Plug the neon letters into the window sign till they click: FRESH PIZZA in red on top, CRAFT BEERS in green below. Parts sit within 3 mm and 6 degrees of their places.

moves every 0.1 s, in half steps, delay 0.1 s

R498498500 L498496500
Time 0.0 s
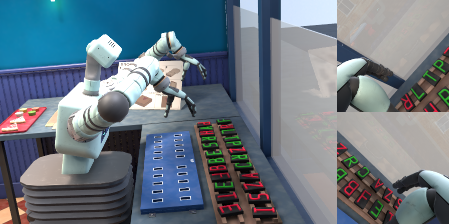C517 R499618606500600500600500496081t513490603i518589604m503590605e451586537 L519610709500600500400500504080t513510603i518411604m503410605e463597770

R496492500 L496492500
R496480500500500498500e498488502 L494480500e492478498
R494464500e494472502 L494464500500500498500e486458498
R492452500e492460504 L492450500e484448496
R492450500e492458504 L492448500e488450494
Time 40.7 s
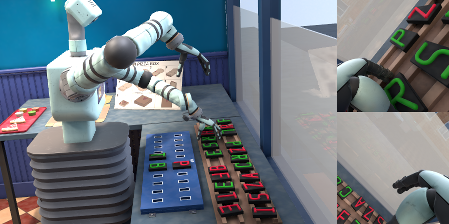C517 R514581606500600500600500502081t513490603i518589604m503590605e461547537 L532680700500600499400500508080t513509604i517413605m504412605e460617755

hold
L500498500t500492501i501505501m500505500
L500500500t500486501i501511501m500511500
L498500500i500511500m500512500
Lt500495501i500503501m500501500
Lt501477501i499511502m500504500
L498494502t502460497i499523501m500509500
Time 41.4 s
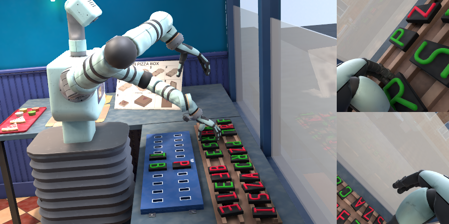C517 R514581606500600500600500502081t513490603i518589604m503590605e461547537 L532681700500600499400500509070t513503604i518420606m504420605e460617755

L498484502t503456494i499528500m500513500
L496470500t503457492i499530498m500515499
L486458502500498500500i499530499
L468452503
L438460509500498500500
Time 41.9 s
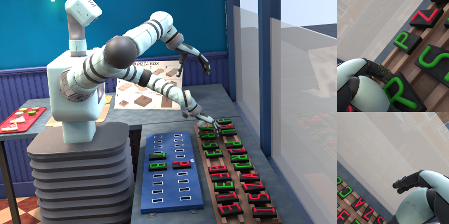C517 R514581606500600500600500502081t513490603i518589604m503590605e461547537 L531675700500600500400500508067t513499605i517419606m504419605e459615757

L410472514500496500500
L396486518500494500500e449486543
L392496518500494502500
L392498518502496502500
L394498518502496500500
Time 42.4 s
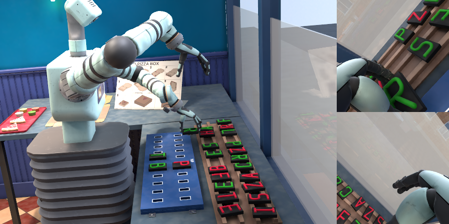C517 R513581606500600500600500502081t513490603i518589604m503590605e461547537 L508669704501600500400501504067t513499605i517419606m504419605e447611768

L394502516500494500500
L394506516500494502500
L404510516500496502500e446490521
L420514513500496502500e456492515
L446512507
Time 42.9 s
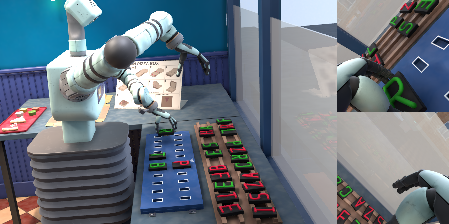C517 R513581606500600500600500502081t513490603i518589604m503590605e461547537 L480671709501600500400501500067t513499605i517419606m504419605e430609776

L470508503
L488504502
hold
hold
hold
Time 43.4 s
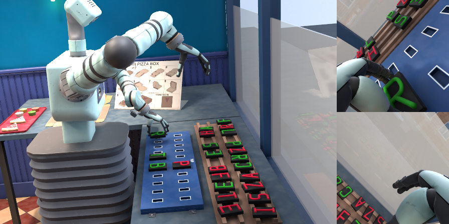C517 R514581606500600500600500502081t513490603i518589604m503590605e461547537 L472673710500600500400500498067t513499605i517419606m504419605e425609778

L498510500500502500500t502458493
L496520500500504500500
L496520500
L498516498
L498512498
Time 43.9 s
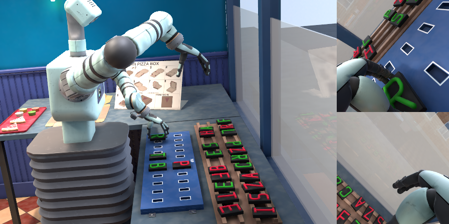C517 R514581606500600500600500502081t513490603i518589604m503590605e461547537 L472677710500600500400500500067t512499605i517419606m504419605e424610777

L498510500
L500512500
L500510500
L498512500
L500516500
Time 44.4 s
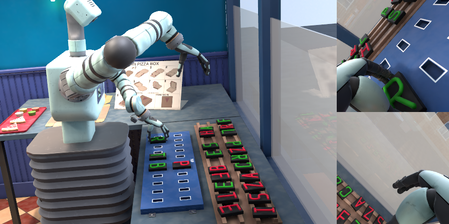C517 R513581606500600500600500502081t513490603i518589604m503590605e461547537 L472680710500600500400500500067t512499605i517419606m504419605e424612776

L500518502
L500520502
L500520502
hold
hold
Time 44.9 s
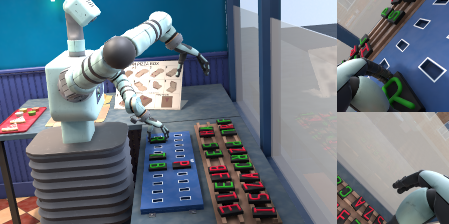C517 R513581605500600500600500502081t513490603i518589604m503590605e461547537 L472681710501600500400501500067t512500605i517420606m503419605e423613776

L498508502500500500500t501477500i500514501m500507500
L498500500t500499500i500500501m500500501
L500496500t500501500i500499500m500499500
L498492500t500501500i500499500m500499500
L498484498t500501501i500499500m500498500
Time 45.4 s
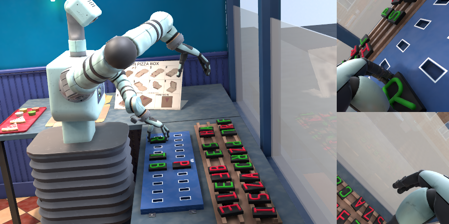C517 R514582606500600500600500502081t513490603i518589604m503590605e461547537 L472680710501600500400501500072t512503604i517418606m503418605e423613776

L498474500t500501501m500497500
L510464506t500505499i500493498m500494500
L528460512t501504499i500494498
L560470525502502500500t501504499i501496499
L587480540502504500500e540452507
